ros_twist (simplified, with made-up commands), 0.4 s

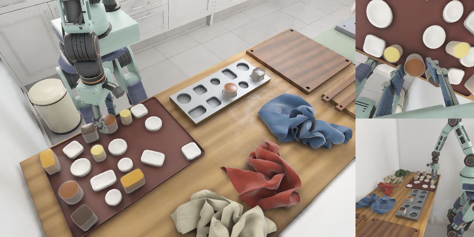R 354 -134 54, 0 -1 -100, 64 -77 1, 62. Base. Camera 868 -256 669, -48 40 -78, 62 79 2

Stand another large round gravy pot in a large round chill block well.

twist: {linear: {x: 0.000, y: 0.000, z: 0.000}, angular: {x: 0.00, y: 0.00, z: 0.00}}
gripper: {position: 0.012}
cmd_vel: {linear: {x: 0.000, y: 0.000}, angular: {z: 0.000}}
